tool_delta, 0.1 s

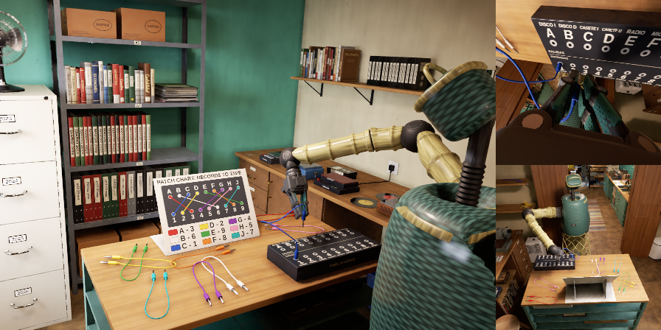R 234 573 1460, 18 76 -63, 96 0 28, 12. Camera 1575, 1 26 97, 100 -5 0

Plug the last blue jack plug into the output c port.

R505500506500500500488
